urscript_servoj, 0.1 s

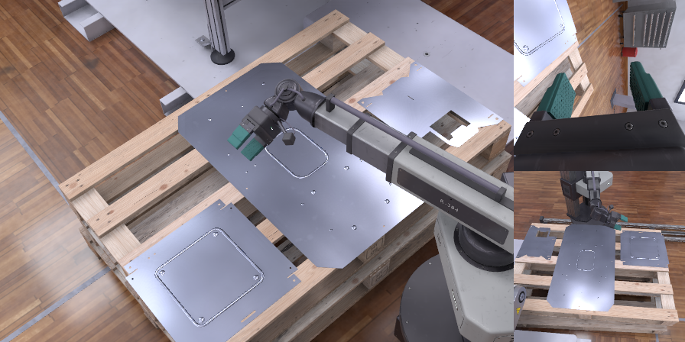R joints 45 101 88 -113 82 4, 603 -315 692, 74 54 -39, 32 23 92, 72. Torso joints 294. Base. Camera 500 749 1978, 4 -61 -79, -99 5 -9
servoj([0.7830, 0.101, 0.088, -1.9785, 1.4282, 0.0627])
rq_move(60)
set_torso([0.294])
set_base([0.000, 0.000, 0.0000])

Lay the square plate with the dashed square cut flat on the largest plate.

servoj([0.7815, 0.101, 0.088, -1.9878, 1.4275, 0.0648])
set_torso([0.266])
set_base([0.000, 0.000, 0.0002])
